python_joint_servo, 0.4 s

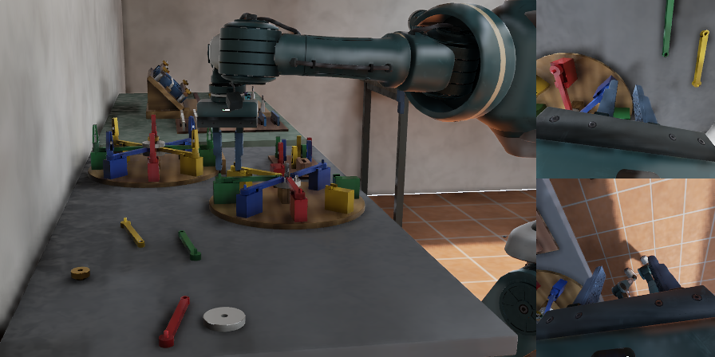R joints 96 46 -91 93 -86 93 -106, 499 -235 178, 1 0 -100, -46 -89 0, 69. L joints 102 71 -105 103 -86 85 -7, 436 373 132, 0 -1 -100, 63 78 0, 26. Torso joints 365. Base. Camera -636 1100 427, 77 -59 -24, -61 -79 0
right.servo_j([1.681, 0.808, -1.582, 1.623, -1.501, 1.629, -1.842])
right.gripper.move(0.069)
left.servo_j([1.787, 1.232, -1.836, 1.796, -1.510, 1.487, -0.128])
left.gripper.move(0.026)
torso.move(0.365)
base.move(0.000, 0.000, 0.000)

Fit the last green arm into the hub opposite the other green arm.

left.servo_j([1.733, 1.415, -1.840, 1.726, -1.563, 1.455, -0.172])
